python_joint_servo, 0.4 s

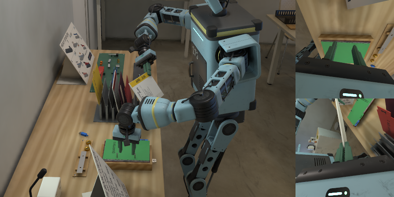R joints 88 59 -101 127 -61 26 -1, 322 -66 1053, -1 88 -48, 64 -36 -68, 3. L joints 83 55 -95 83 -87 70 -84, 478 360 906, -3 -15 -99, 94 -35 3, 45. Torso joints 518. Base. Camera 633 1624 1916, -16 -85 -51, -99 16 4
right.servo_j([1.541, 1.023, -1.759, 2.223, -1.058, 0.446, -0.015])
right.gripper.move(0.003)
left.servo_j([1.457, 0.955, -1.661, 1.442, -1.526, 1.226, -1.466])
left.gripper.move(0.045)
torso.move(0.518)
base.move(0.000, 0.000, 0.000)

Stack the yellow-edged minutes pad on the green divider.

right.servo_j([1.453, 0.912, -1.819, 2.206, -1.035, 0.158, 0.096])
right.gripper.move(0.000)
left.servo_j([1.462, 0.959, -1.659, 1.448, -1.528, 1.227, -1.464])
torso.move(0.517)
